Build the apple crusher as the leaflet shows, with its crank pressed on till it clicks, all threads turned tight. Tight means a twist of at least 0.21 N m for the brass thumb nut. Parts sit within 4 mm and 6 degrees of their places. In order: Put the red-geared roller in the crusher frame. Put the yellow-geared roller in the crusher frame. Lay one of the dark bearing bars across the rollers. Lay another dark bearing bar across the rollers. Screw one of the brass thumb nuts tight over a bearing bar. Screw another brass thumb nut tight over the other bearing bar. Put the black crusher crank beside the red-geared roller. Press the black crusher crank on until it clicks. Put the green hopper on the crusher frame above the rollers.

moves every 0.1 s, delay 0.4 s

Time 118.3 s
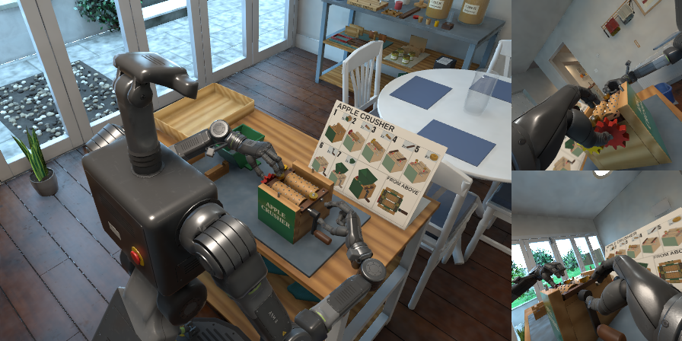C541 R553726466427519566548445569035t515522624i524572625m507572625r490540566l479539559e518734370 L512719502555575463438566541059t515490624i524416626m506416625r490460566l479461560e402723511

R492500507 L508499492
R490501509t501502500 L508500492
R489501510 L508502492t502493501
R488502511t501503500 L508503492t503489501
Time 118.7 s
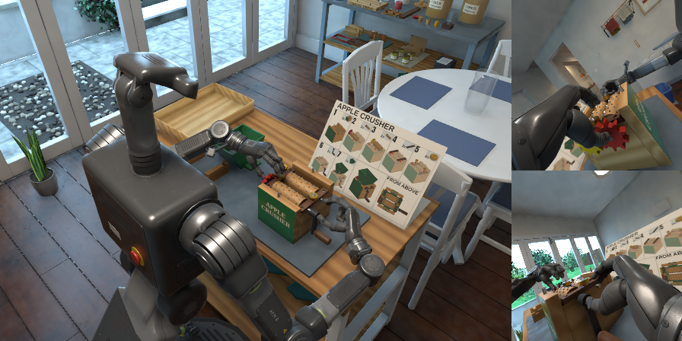C541 R552725468428519566548445568036t514520624i524572625m507572625r490540566l479539559e518734371 L513718501555575463437566541063t514494624i524416626m506416625r490460566l479461560e403723511

R487502512t502504500 L508504491t504486501
R486502512 L508505492t505482501
Rt503505501 Lt505479500
R486503512t503506501 Lt506476500
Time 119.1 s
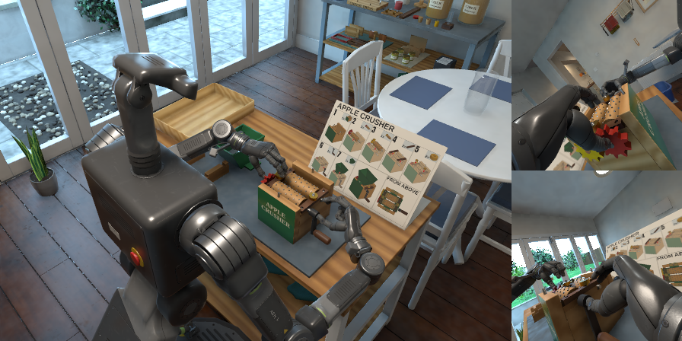C541 R552724468427520566547445569037t514519624i524572625m507572625r490540566l479539559e518734371 L515717500554576465436565542071t512502624i524416626m506416625r490460566l479461560e405722512

Rt504507501 Lt507474500
L507505492t507472499
Rt505508501 Lt507470499
Lt508468498
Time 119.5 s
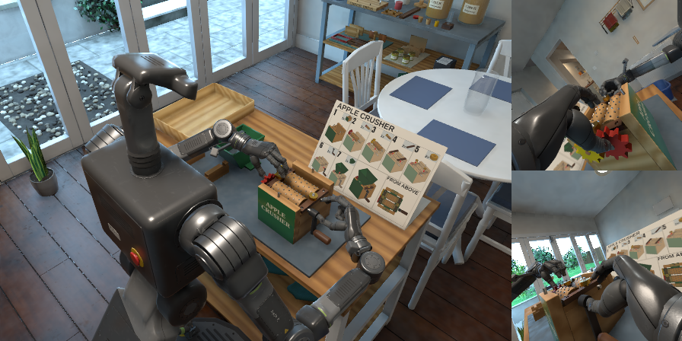C541 R552724468427521565546445570038t513519624i524572625m507572625r490540566l479539559e519733371 L515717499553577466435563542071t512502624i524416626m506416625r490460566l479461560e405722513

Rt505509500 Lt508467497
Rt506509500 Lt508466497
Lt509466497
Rt506510499 Lt509466496
Lt509464496
Rt506511499 Lt510463495
